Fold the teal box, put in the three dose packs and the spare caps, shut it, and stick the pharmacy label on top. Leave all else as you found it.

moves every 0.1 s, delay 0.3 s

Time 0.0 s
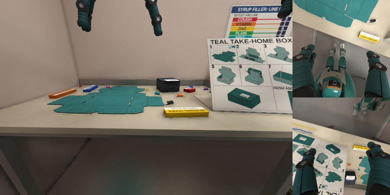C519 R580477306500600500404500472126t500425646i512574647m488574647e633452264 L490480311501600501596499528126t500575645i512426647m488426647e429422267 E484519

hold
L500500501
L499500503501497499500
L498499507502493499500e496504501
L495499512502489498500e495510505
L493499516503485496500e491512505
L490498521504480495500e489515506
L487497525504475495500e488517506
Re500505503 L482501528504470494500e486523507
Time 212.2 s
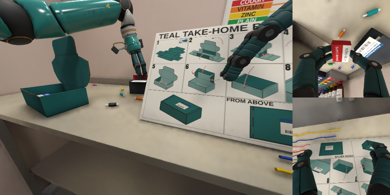C519 R553504282504599511408500538126t500417641i512582642m488581642e613435236 L493510360524597508471499596039t500527645i512471646m488472646e418477317 E522519

L469500460499492500500
L470500461499491500500
L468500463499489500500
L464500469499489499500
L460500476499489499500
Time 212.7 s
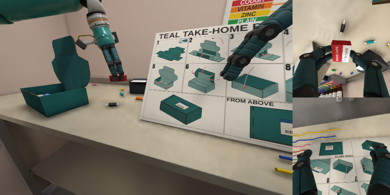C519 R553504282504599511408500538126t500417641i512582642m488581642e613435236 L475509344524597511463499593039t500527645i512471646m488472646e394473305 E522519

L459500483499489500500
L460500489499489501500e494424447
L460500496499490500500e506433453
L456500506500489500500e508453462
L453500514500487500500t500489497i500508498m500509498e506472473
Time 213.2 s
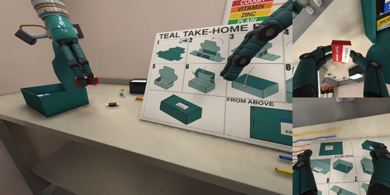C519 R553504282504599511408500538126t500417641i512582642m488581642e613435236 L453509327521597515443500582039t500527645i512471646m488472646e375449281 E522519

L454501519500487500500t500492498i500506499m500508498e503487485
L456502523500488500500
L457502524500488501500
L458503523500488501500t500491498
L460506523500489500500
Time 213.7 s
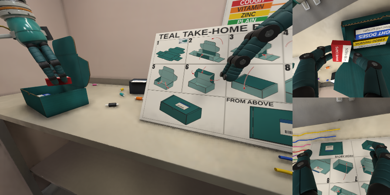C519 R553505282504599511408500538126t500417641i512582642m488581642e613435236 L431509330518597518428500569039t500527645i512471646m488472646e378426263 E522519

L467509521500491500500
L481506513500495501500
Lt500489497i500507498
Lt500491498i500506499
L501500499
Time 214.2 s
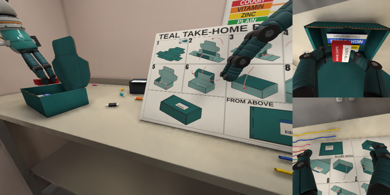C519 R553505282504599511408500538126t500417641i512582642m488581642e613435236 L407512344514597522414501551039t500528645i512471646m488472646e377429265 E522519

Rt500505503i500496503m500495503 L502502503
Rt500511505i500489505m500488504 L506507512
Rt500511504i500489504m500488503 L511513521
Rt500508502i500489502m500491502 L512518523
Ri500488501m500487501 L511520520
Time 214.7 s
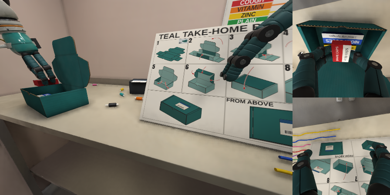C519 R553505282504599511408500538126t500418641i512581642m488581643e613435236 L406513345513597522413500550039t500528646i512471646m488472646e377430266 E522519

Rt500502500i500487500m500487500 L506523511
Rt500504500i500488500m500488500 L502525504501500500500
Rt500511500i500488500m500488500 L501521501
Rt500511500i500487500m500487500 L501515500
Rt500510500i500488500m500488500
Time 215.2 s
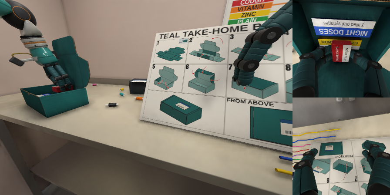C519 R553505282505599511408500538117t500430645i512564647m488563647e613435236 L411521355513597522413500550039t500528646i512471646m488472646e374445277 E522519

Rt500509500i500488500m500488500 L500502499
Rt500509500i500488500m500488500
Rt500509500i500488500m500488500
Rt500510500i500488500m500488500
Rt500511500i500488500m500488500
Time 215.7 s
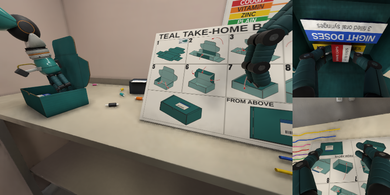C519 R553505282505599511408500538082t500444646i512544646m488543646e613435236 L411530355513597522413500550039t500528646i512471646m488472646e374448279 E522519

Rt500510500i500490500m500495500
Rt500511500i500495500m500495500
Rt500512500i500497500 Lt500494498i500504499m500505499
Rt500512500 Lt500498500i500501500m500502500
Rt500503499i500496499m500497499 Lt500501500i500499500m500499500
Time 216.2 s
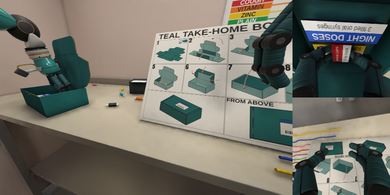C519 R553505282504599511408500538049t500460646i512526647m488526647e613435236 L411530355513597522413500550039t500528646i512471646m488472646e374448279 E522519

Rt500509497i500491498m500491498 Lt500502500i500498500m500498500
Rt500504499i500498500m500498500 Lt500503500i500496500m500497500
Rt500511498i500495499m500494499 Lt500505500i500495500m500496500
Rt500500501i500505501m500504501 Lt500506500m500496500
Lt500504500
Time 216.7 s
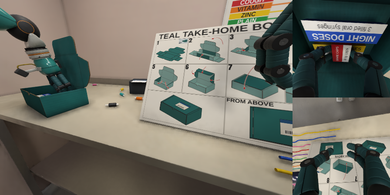C519 R553505282504599511408500538030t500473645i512520646m488521646e613435236 L411530355513597522413500550043t500530646i512470646m488470647e374448279 E522519

Rt500496502m500505501 Lm500498500
Rt500498501
hold
hold
hold
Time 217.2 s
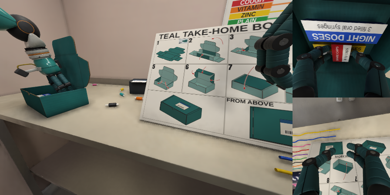C519 R553505282504599511408500538029t500476645i512522646m488522646e613435236 L411529355513597522413500550053t500536646i512465646m488466647e374448279 E522519

hold
L500497500
L500487500
L499476499
L497469494
L497466487
L500466481499503500500
L505469477499507500500e504475479
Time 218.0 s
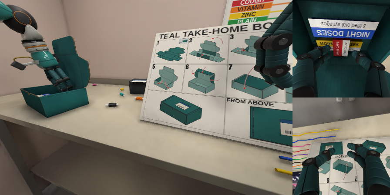C519 R553505282505599511408500538030t500476645i512523646m488523646e613435236 L411522355513597523413500550053t500536646i512465646m488466647e374445277 E522519

L514474475498513501500
L521479473497517502500
L524482473497519502500
L523484475498518501500
L514491485498511500500
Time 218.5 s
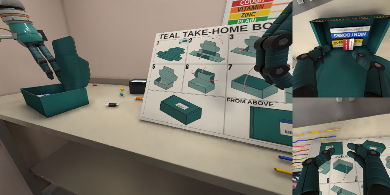C519 R553505282504599511408500538030t500476645i512523646m488523646e613435236 L413507345514597520419500559053t500536646i512465646m488466647e376431267 E522519

L505498495
hold
L500500501500500500500
hold
B500503503
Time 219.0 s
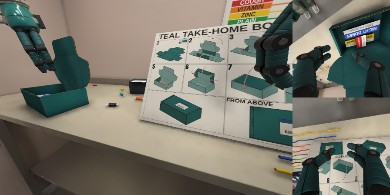C519 R553505282504599511408500538030t500476645i512523646m488523646e613435236 L422501334516598513435500576053t500536646i512465646m488466647e377427263 E522519

B499508507
B498513512
B497517516
B497521520
B496526524
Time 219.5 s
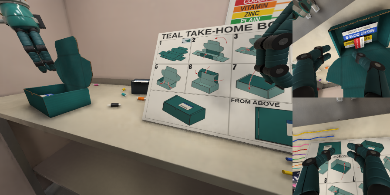C519 R553505282504599511408500538030t500476645i512523646m488523646e613435236 L422500334516598513436500576053t500536646i512465646m488466647e376427263 E522519

B495529528
L498501500 B495532530
B494534532
B494535534
B494536535
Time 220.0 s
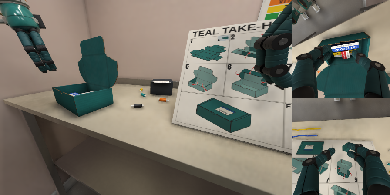C519 R553505282504599511408500538030t500476645i512523646m488523646e615435234 L422501334516598513435500576053t500536646i512465646m488466647e379427264 E522519

B494537535
B494537535
B494535534
B494533533
B495531530
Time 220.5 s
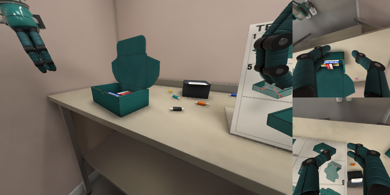C519 R553505282504599511408500538030t500476645i512523646m488523646e613435236 L422501334516598513435500576053t500536646i512465646m488466647e377427263 E522519

B495529527
B496525524
B497521520
B497517516
B498513512
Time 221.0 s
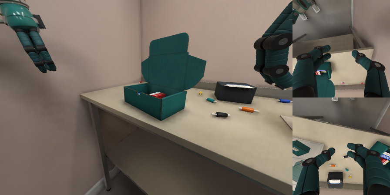C519 R553505282505599511408500538030t500476645i512523646m488523646e613435236 L422501334516598513435500576053t500536646i512465646m488466647e377427263 E522519

B499508508
hold
hold
R501500500500499500500 L504499501500501500500t500499500i500501500m500501500
R499496505502494499500 L516497509502508500500t500490500i500509500m500509500
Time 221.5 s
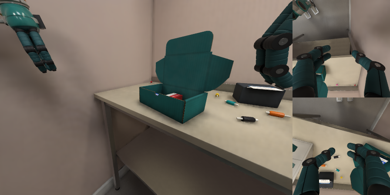C519 R553504282505599511408500538030t500476645i512523646m488523646e614435236 L422501334516598513436500576053t500536646i512465646m488466647e377427263 E522519

R498492511504489498500 L529495518504516500500t500497499i500502500m500502500
R498491514504488498500 L536494521504519499500t500489497i500508498m500509498
R498491513504487498500 L538493522504519499500t500495500i500505500m500505500
R498490513504487498500 L538492522504519500500e507562550
R499490513504487498500 L538493522504519500500t500498501i500503501m500503501e518552548
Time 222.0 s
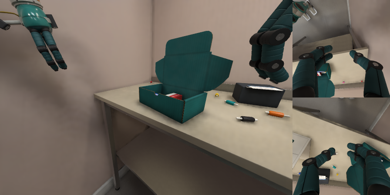C519 R552502285505599515404500528030t500476645i512523646m488523646e613434236 L431499339518597514448497586043t500530645i512470646m488470647e376433270 E522519

R499491513504487498500 L539493521505520499500t500496499m500503499e527538543
R499491513505487498500 L538494521505520499500t500487496i500510498m500510498
R498490513505487498500 L538492521505519500500t500497499i500502499m500503499
R498491513504487498500 L538493521504519500500t500504502i500500501m500499501
R499491513504487498500 L538493521504519499500i500497501
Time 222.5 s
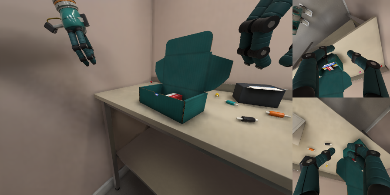C519 R551498291504597522400503506030t500476645i512523646m488523646e612434237 L450495350524596513479492597031t500524645i512475646m488476646e382462295 E522519

R499491513505487498500 L538493521504519499500t500504501m500497501
R500492514505487498500 L538493522505520499500
R502493514504487498500 L537493522505519499500
R503494515504487498500 L537493521505519500500
R504494517505487498500 L538493521505519500500
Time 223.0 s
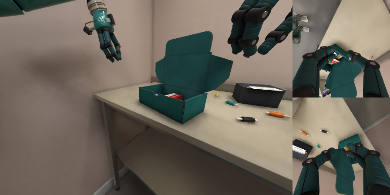C519 R550492300500595532402507479030t500476645i512523646m488523646e611434238 L473491362530595511519483597029t500524645i512477646m488478647e402469311 E522519

R506497518505487498500 L538495520505519499500
R510499520504487498500e503503498 L539497519505519499500
R512501521504488498500 L540500518505518499500
R513502522504488498500 L541502516504518499500
R513503520504489499500 L538502514504517499500
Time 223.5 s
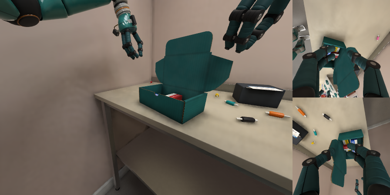C519 R552490309495592538411513456030t500476645i512523646m488523646e612436238 L494488373534594506552475582029t500524645i512477646m488477647e426466320 E522519

R512503519504490499500 L535503513504515499500
R510503514503493499500 L525503510504511500500
L511501504502505500500
L501501502501501500500
R499499500 L499500501
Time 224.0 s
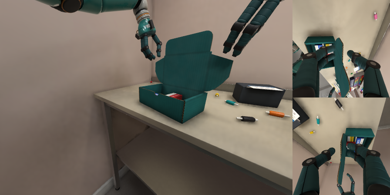C519 R559491320488590542422518440030t500476645i512523646m488523646e614440238 L514489381537593501574470560030t500524645i512477646m488477647e453459320 E522519

hold
R499503501 L501503499
R496509503500500499500 L501509498
R494513504 L501514498500500499500
R494514504501501499500 L501516498
